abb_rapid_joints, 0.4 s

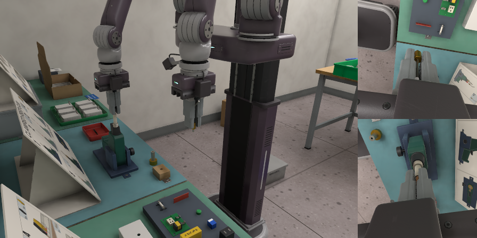R joints -25 53 19 76 0 32 -64, 479 10 222, 0 -1 -100, 100 0 0, 6. L joints 19 26 32 104 1 18 69, 383 300 267, 0 -1 -100, 100 0 0, 11. Torso joints 870. Base. Camera 757 818 553, -50 -77 -40, -84 54 0
T_ROB_R: MoveAbsJ [-25.4,52.7,18.9,75.9,-0.5,32.5,-64.2], vmax, fine, tool0;
T_ROB_R: g_MoveTo 5.8;
T_ROB_L: MoveAbsJ [19.3,26.3,32.3,103.7,1.3,17.6,69.4], vmax, fine, tool0;
T_ROB_L: g_MoveTo 10.5;
Set_torso [870.0];
Set_base [0.0,0.0,0.0];

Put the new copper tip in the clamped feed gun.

T_ROB_R: MoveAbsJ [-25.4,53.2,19.0,75.6,-0.4,32.3,-64.2], vmax, fine, tool0;
T_ROB_R: g_MoveTo 33.8;
T_ROB_L: MoveAbsJ [19.3,26.3,32.3,103.7,1.2,17.7,69.5], vmax, fine, tool0;
T_ROB_L: g_MoveTo 0.0;
Set_base [0.0,0.1,0.0];
